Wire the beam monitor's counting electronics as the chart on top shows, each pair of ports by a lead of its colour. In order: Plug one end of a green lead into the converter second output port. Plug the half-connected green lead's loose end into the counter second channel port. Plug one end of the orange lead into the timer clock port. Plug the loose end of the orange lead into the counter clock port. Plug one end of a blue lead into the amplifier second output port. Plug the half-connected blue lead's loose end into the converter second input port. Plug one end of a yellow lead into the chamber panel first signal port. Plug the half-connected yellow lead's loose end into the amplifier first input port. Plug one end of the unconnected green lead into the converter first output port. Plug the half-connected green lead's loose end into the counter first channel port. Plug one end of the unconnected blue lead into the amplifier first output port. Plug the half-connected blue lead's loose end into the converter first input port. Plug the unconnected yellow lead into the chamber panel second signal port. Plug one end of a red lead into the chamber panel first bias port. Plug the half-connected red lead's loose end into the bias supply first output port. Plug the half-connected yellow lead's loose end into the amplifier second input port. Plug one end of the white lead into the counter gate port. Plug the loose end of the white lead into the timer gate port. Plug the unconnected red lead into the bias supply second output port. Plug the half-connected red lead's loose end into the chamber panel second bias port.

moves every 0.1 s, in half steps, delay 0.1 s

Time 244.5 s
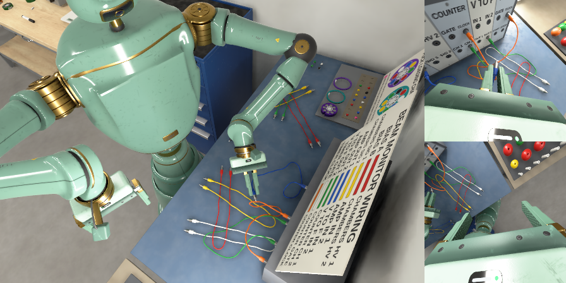C555 R433647303500600500418500443110e360599306 L511709338519566427403501475011e548636417

L503494455500462500500
L503496455498462499500
L504496453498462499500
L504496453498462499500
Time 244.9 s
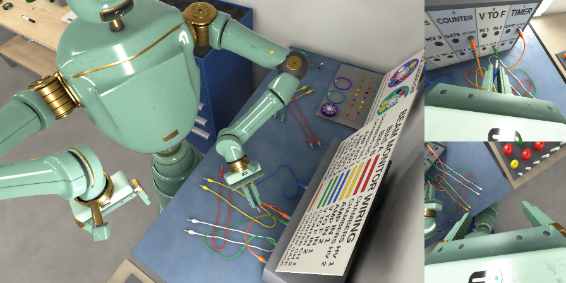C555 R433647303500600500418500443110e360599306 L513709328539566435414500449011e541641405

L503496455498464499500
L503496455498462499500
L508500455500462500500
L513504453500464500500
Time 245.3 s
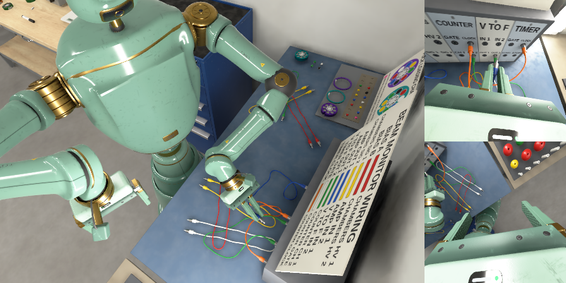C555 R433647303500600500418500443110e360599306 L514709318555566449432500427011e530646394

L521516459498472499500
L529524467498480499500e465510475
L522520482
L511510492500498500500
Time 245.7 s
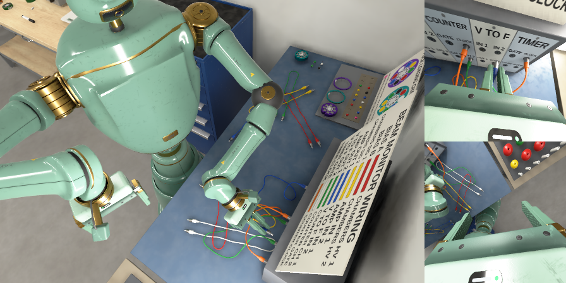C555 R433647303500600500418500443110e360599306 L519713311563566458444500417011e523649388

hold
hold
hold
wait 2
L511498494498498499500
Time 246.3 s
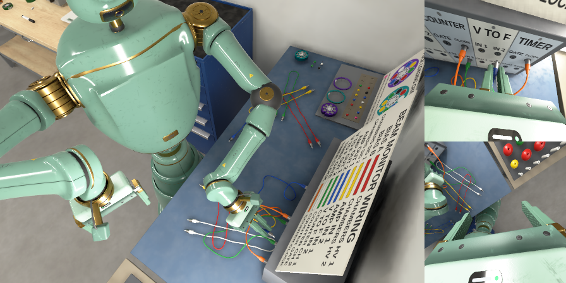C555 R433647303500600500418500443110e360599306 L519714311563566458444501417011e522649388

L519498487
L518500486
L513498491
L511498494
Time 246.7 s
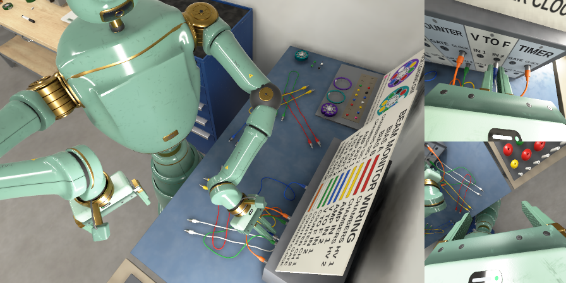C555 R433647303500600500418500443110e360599306 L523714308563565459445500416011e522649387

L514498493
L516498490
L519498489
L518498491498500499500
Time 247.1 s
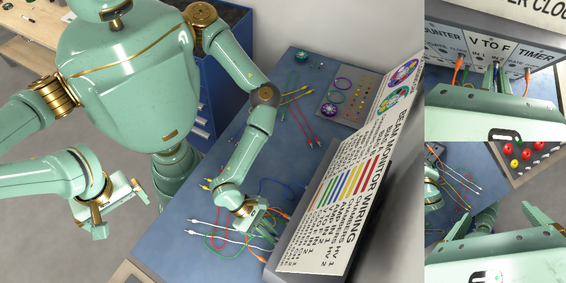C555 R432647304500600500418500443110e360599306 L524714307563566459445500416011e521648387

L515498492
hold
hold
hold
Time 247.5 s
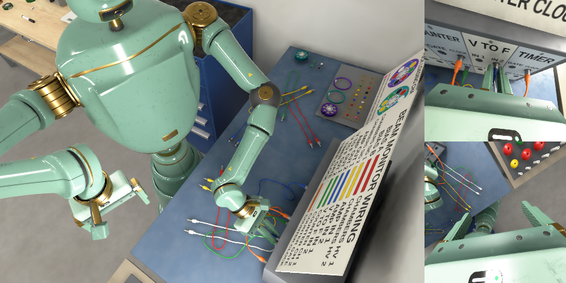C555 R432647304500600500418500443110e360599306 L525714307562567459445500416011e522648387

hold
L508498497
L502498501497500496517
hold
hold
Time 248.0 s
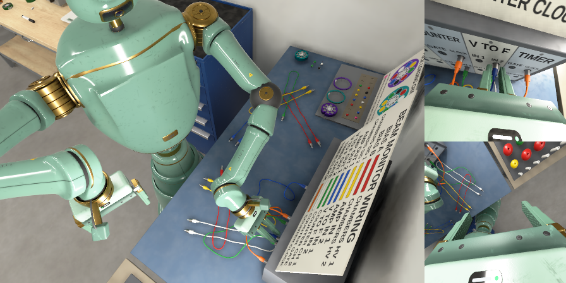C555 R433647303500600500418500443110e361599306 L525714307563566459445500416028e522648387

hold
L496496505500498500500
L483482512500492500500
L469468523500486500500
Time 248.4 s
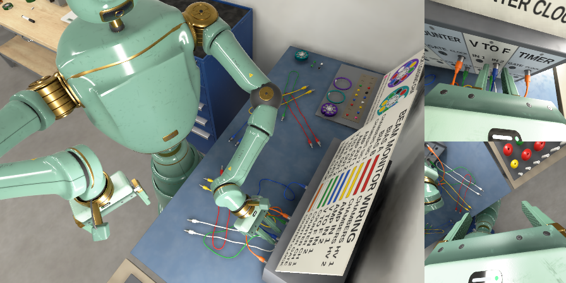C555 R433647303500600500418500443110e361599306 L525713307563565459446500416028e522649387

L464466530500476500500
L464472534500466500500e472500480
L469484532500462500500
L477490531501460503500
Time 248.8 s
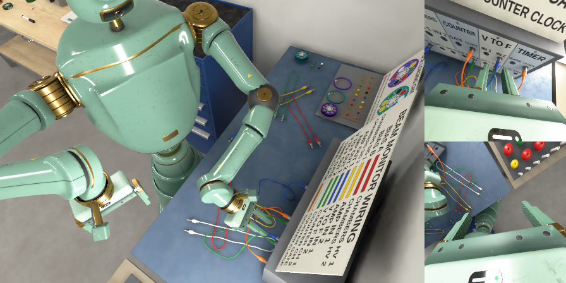C555 R433647303500600500418500443110e360599306 L517707314570566472463499407028e517648384

L481496531501460503500
L482496529500460500500
L481498526500458500500
L483500527500460500500
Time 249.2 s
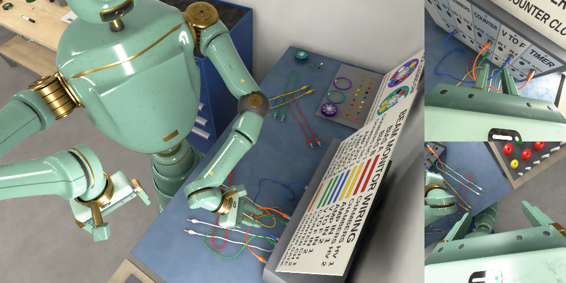C555 R433647303500600500418500443110e360599306 L513706320574567494492499400028e509651380

L483500527500462500500
L485500526499460502500
L485500526499460502500e466486482
L484500525499462502500e470474479
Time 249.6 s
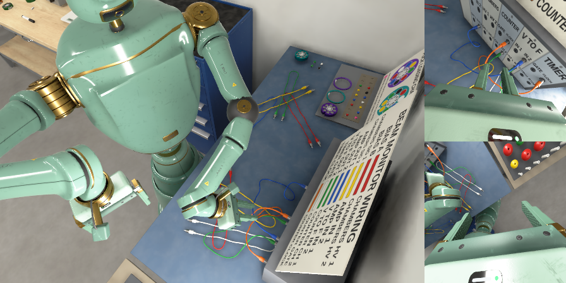C555 R433647303500600500418500443110e360599306 L509706325572568516522499402028e502650377

L484500525499462502500e472474480
L483500527499460502500
L484500525499462502500
L484502525499462502500
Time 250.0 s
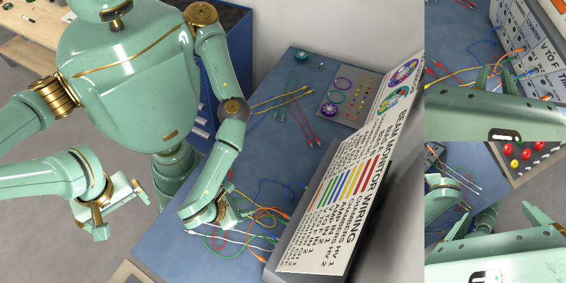C555 R433647303500600500418500443110e360599306 L505707331564568535549499413028e496646374

L484504525499460502500
L484504525499460502500
L482506525499462502500
L483506527499462502500
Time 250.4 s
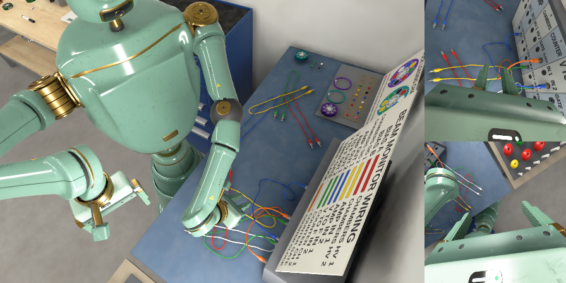C555 R433647303500600500418500443110e360599306 L502708336550569552572500431028e492645373

L483508527499462502500
L484508525497462501500
L482510525498462499500
L482510525500462500500
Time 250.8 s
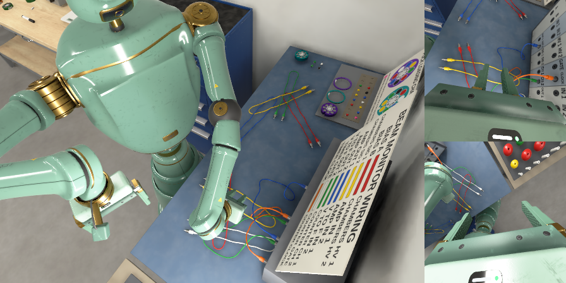C555 R433647303500600500418500443110e360599306 L498710342533570564589500454028e493645373

L482510525499462502500
L484512525497460501500
L484512525497460501500
L483514523499462502500
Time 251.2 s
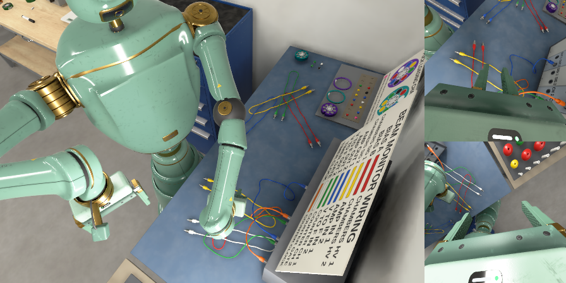C555 R433647303500600500418500443110e360599306 L494712347513570570598499482028e498646374

L483514523499462502500
L482516525497462501500
L483516523497462501500
L483516523499460502500
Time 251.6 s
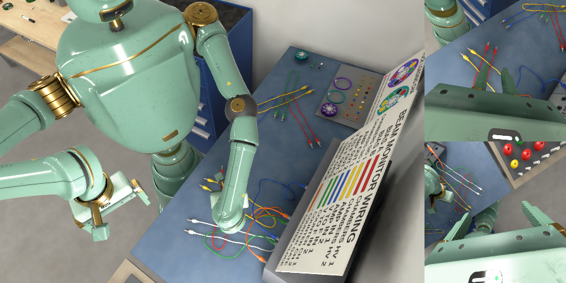C555 R433647303500600500418500443110e360599306 L490716352493571570599499510028e507647378

L483518523499460502500
L483518523497462501500
L483518523498462499500
L483518523498462499500
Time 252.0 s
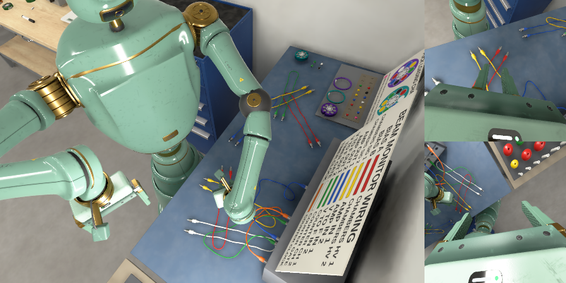C555 R433647303500600500418500443110e360599306 L486719356473572564592500539028e518648385

L483518523497462501500
L483518523497462501500
L483518523497460501500
L484518521500462500500
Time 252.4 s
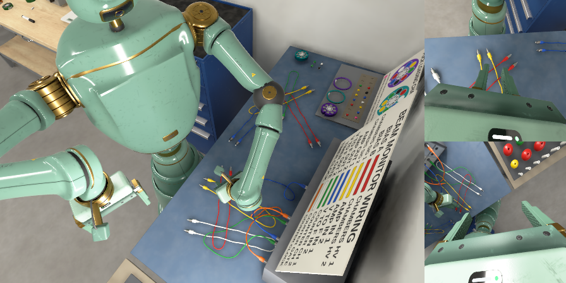C555 R433647303500600500418500443110e360599306 L482723361456572553577500564028e528651394

L483520523500462500500
L481520522497462501500
L481524522497460501500
L482528520498462499500
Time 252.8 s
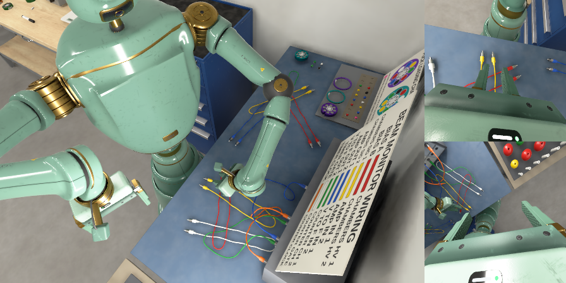C555 R433647303500600500418500443110e360599306 L478728366443573538556500583028e535654404

L481538517498468499500
L481542513500476500500
L487532509500486500500
L494514504
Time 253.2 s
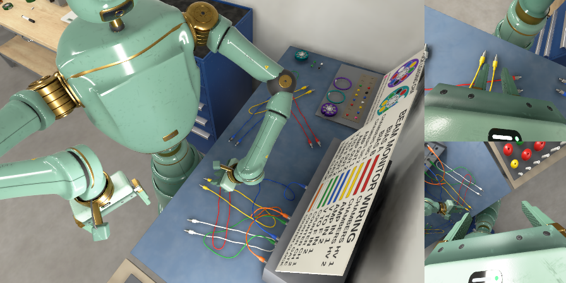C555 R433647303500600500418500443110e360599306 L474736369437573525536499593028e536659410

L497504501
hold
hold
hold
